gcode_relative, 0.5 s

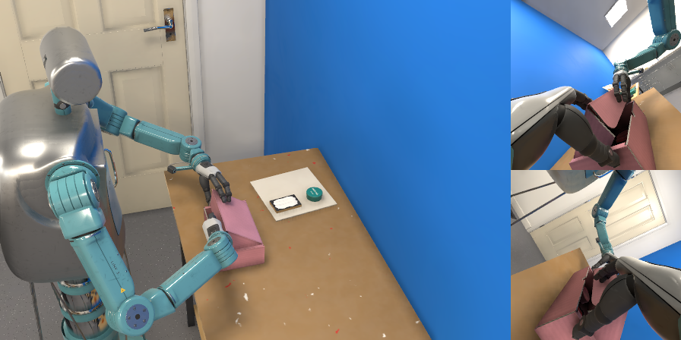R 409 -72 890, 32 44 -84, -15 90 42, 89, tips 13 -7 124, 21 94 127, 6 99 125. L 439 81 903, 12 -70 -71, -32 65 -69, 89, tips 14 6 124, 21 -99 125, 4 -98 125. Base. Camera 146 -1442 2183, 21 77 -60, 97 -26 0

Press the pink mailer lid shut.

T1 G91 G1 X-7.8 Y-4.2 Z-7.2 A-10.3 B-5.3 C5.9 S71.8
T1 M100 (thumb) -0.3 1.1 0.0
T1 M100 (index) 0.2 -1.2 -0.4
T2 G91 G1 X-4.8 Y-5.3 Z-7.6 A12.6 B0.0 C-7.3 S71.7
T2 M100 (thumb) 0.8 -1.4 -0.6
